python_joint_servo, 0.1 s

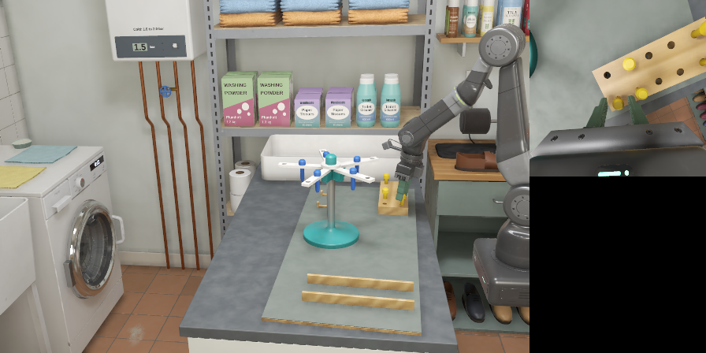R joints 24 22 110 0 38 -1, 386 -217 75, 16 -7 -98, -40 -91 0, 37. Torso joints 454. Base. Camera 544 1570 819, 15 -92 -36, -99 -14 -4
arm.servo_j([0.422, 0.377, 1.925, 0.007, 0.664, -0.010])
arm.gripper.move(0.037)
torso.move(0.454)
base.move(0.000, 0.000, 0.000)

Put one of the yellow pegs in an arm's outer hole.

arm.gripper.move(0.000)
